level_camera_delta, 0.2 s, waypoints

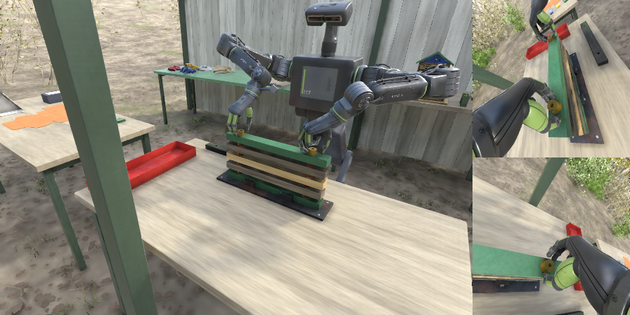R 19 383 999, 1 100 1, -84 1 -54, 36, tips 14 21 124, 23 72 125, 6 72 125, -10 41 65, -21 39 59. L 266 386 821, 1 100 0, 96 -1 -29, 36, tips 15 -21 124, 24 -72 126, 6 -72 125, -10 -41 65, -22 -39 59. Base. Camera 1399, 0 45 89, 100 0 0

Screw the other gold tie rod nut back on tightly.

R498502500500463500501t500500500i500501500m500500500r500500500l500500499 L500500502500462501500t500500500i500499500m500500500r500501501l500500500 B500500500
